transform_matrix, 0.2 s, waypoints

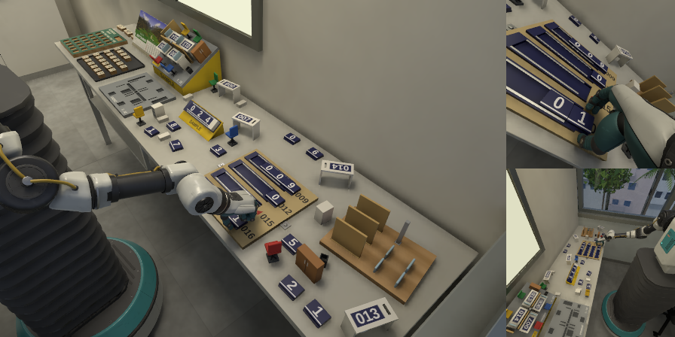R 386 -551 29, 5 -1 -100, 99 -15 5, 45, tips 15 17 124, 24 77 125, 6 77 125, -10 40 61, -22 40 55. Base. Camera 0 -987 754, 53 52 -68, 69 -72 -1
matrix: 0.150 0.988 0.046 0.386 0.989 -0.149 -0.013 -0.551 -0.005 0.048 -0.999 0.029; gripper: 0.045; thumb: 0.015 0.017 0.124; index: 0.024 0.077 0.125; middle: 0.006 0.077 0.125; ring: -0.010 0.040 0.061; little: -0.022 0.040 0.055
base: 0.000 0.000 0.000

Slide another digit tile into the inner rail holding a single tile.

matrix: 0.150 0.988 0.037 0.386 0.989 -0.150 -0.011 -0.551 -0.005 0.039 -0.999 0.039; thumb: 0.016 0.016 0.124; ring: -0.010 0.040 0.063; little: -0.021 0.039 0.059
